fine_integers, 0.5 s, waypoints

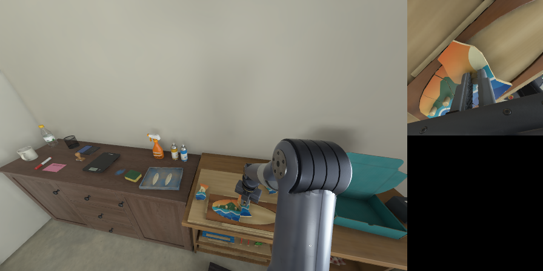R 471 41 75, 0 0 -100, -40 -92 0, 11. Base. Camera 29 170 732, 84 16 -52, 19 -98 0
47103,4080,7537,-30717,6441,-4,1071,0,0,0

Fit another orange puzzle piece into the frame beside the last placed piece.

45725,3305,5853,-30289,8377,144,0,-8,5,0
